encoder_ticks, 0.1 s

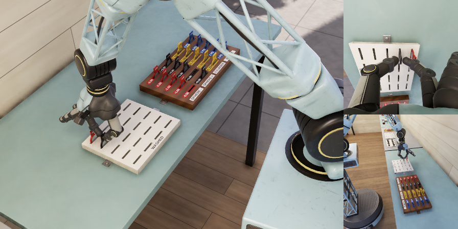R joints -27 37 -32 118 38 29 -24, 659 5 70, 10 -2 -99, 98 -14 10, 8, tips 0 -17 176, 30 124 157, 0 15 178, -30 125 157. Torso joints 541. Camera 69 738 996, 32 -65 -69, -91 -41 -4
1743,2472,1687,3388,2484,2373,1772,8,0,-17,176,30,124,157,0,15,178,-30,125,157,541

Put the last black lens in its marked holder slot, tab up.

1744,2473,1688,3388,2485,2372,1771,0,0,-12,176,30,125,157,0,9,178,-30,125,157,541
